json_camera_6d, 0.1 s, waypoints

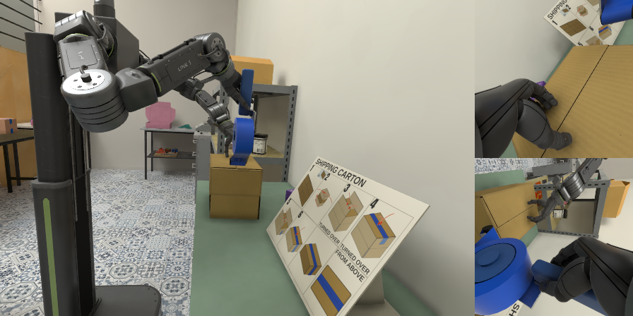R 27 -154 762, 66 73 18, -6 -18 98, 16, tips 14 23 104, 17 53 105, 4 52 103, -10 45 100, -22 38 87. L -14 -9 1064, -9 99 11, -94 -12 31, 47, tips 13 -10 105, 17 -69 106, 4 -71 104, -11 -71 102, -23 -73 92. Base. Camera 1165, 6 -98 -20
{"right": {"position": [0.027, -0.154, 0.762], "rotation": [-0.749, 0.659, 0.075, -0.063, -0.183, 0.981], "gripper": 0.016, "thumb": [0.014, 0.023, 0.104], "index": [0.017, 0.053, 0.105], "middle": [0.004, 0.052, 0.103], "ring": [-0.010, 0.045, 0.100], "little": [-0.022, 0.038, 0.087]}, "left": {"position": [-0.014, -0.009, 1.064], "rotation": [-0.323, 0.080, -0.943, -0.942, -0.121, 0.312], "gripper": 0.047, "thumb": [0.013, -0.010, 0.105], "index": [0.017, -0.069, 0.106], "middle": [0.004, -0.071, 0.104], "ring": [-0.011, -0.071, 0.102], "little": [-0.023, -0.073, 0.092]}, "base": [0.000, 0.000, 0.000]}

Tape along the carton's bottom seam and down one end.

{"right": {"position": [0.027, -0.155, 0.762], "rotation": [-0.752, 0.654, 0.084, -0.055, -0.189, 0.980], "gripper": 0.003, "thumb": [0.013, 0.050, 0.094], "index": [0.017, 0.040, 0.100], "middle": [0.004, 0.043, 0.100], "ring": [-0.010, 0.044, 0.099], "little": [-0.016, 0.033, 0.083]}, "left": {"position": [-0.015, -0.002, 1.068], "rotation": [-0.320, 0.077, -0.944, -0.943, -0.124, 0.309], "gripper": 0.048, "thumb": [0.013, -0.009, 0.105], "index": [0.017, -0.069, 0.106], "middle": [0.003, -0.070, 0.105], "ring": [-0.011, -0.071, 0.102], "little": [-0.023, -0.073, 0.092]}, "base": [0.000, 0.000, 0.000]}
